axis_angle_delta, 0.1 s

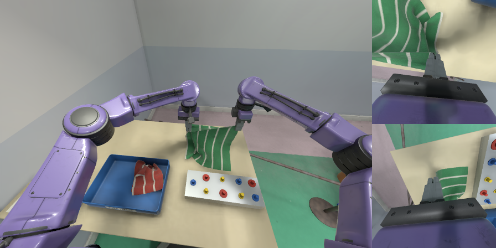R 570 -229 960, -1 -8 -100, -100 5 1, 2. L 574 14 938, 0 -1 -100, 5 100 -1, 2. Base. Head 3 44. Camera 132 4 1395, 72 4 -70, 5 -100 0

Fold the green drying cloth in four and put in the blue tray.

right position: 2.2 -0.2 -1.5; rotation: -0.19 -0.95 0.23 0.4; gripper: 0.0
left position: 2.1 0.1 -1.4; rotation: 0.60 -0.80 -0.07 0.4; gripper: 0.0
base: 0.0 0.0 0.0
